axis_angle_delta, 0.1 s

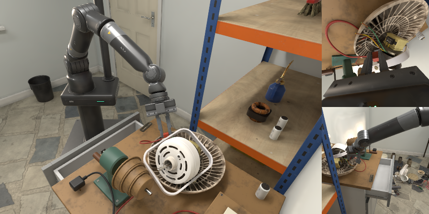R 670 496 1003, 62 19 -76, -3 98 22, 19. Camera 1216 430 1533, -80 6 -60, 5 100 4

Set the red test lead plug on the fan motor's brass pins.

position: 0.6 0.3 0.1; rotation: -0.38 -0.33 -0.86 0.6; gripper: 0.9
